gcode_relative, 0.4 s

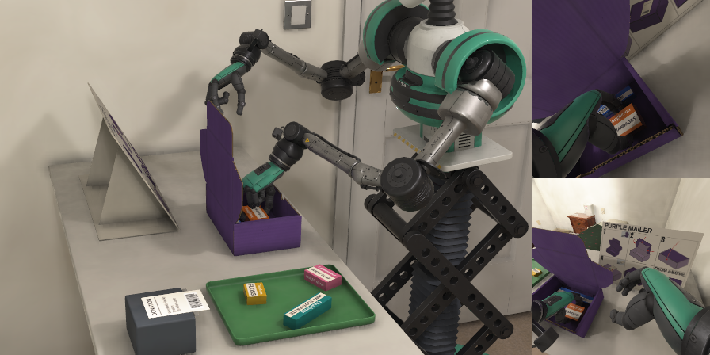R 490 -227 227, 0 58 -81, 100 2 1, 36, tips 15 22 124, 23 73 125, 6 72 125, -10 40 66, -21 39 60. L 479 -34 25, 0 0 -100, -100 -1 0, 45, tips 15 -18 124, 23 -78 125, 7 -77 125, -10 -42 56, -22 -42 51. Base. Camera 1052 1803 900, -29 -88 -38, -95 30 2

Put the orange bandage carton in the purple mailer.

T1 G91 G1 X0.0 Y0.0 Z0.0 A0.0 B0.0 C0.0 S35.4
T2 G91 G1 X-0.2 Y0.4 Z-1.5 A0.0 B0.0 C0.0 S30.2
T2 M100 (index) 0.3 -1.3 0.6
T2 M100 (middle) -1.1 0.9 -0.9
T2 M100 (ring) -0.2 -1.2 0.0
